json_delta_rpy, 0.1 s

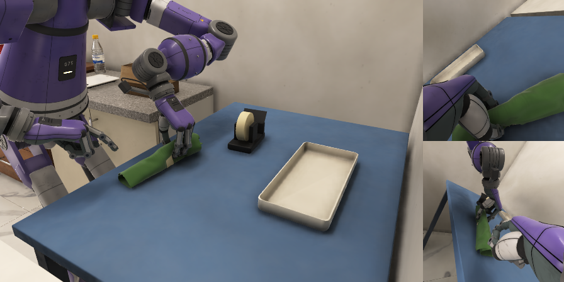R 289 -156 64, 16 28 -95, 57 75 32, 0, tips 33 78 94, 29 110 121, 5 40 64, -10 38 59. L 369 42 32, -9 1 -100, -99 8 9, 16, tips 15 -24 125, 25 -55 126, 7 -55 127, -10 -44 56. Base. Camera 848 -525 396, -50 76 -42, 84 54 0

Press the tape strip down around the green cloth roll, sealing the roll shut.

{"right": {"position": {"x": 5.3, "y": -8.2, "z": 1.5}, "rotation": {"roll": -0.7, "pitch": 0.1, "yaw": 1.6}}, "left": {"position": {"x": 0.2, "y": -0.4, "z": -1.7}, "rotation": {"roll": 0.0, "pitch": -0.9, "yaw": 0.1}, "grip": 0.01}}
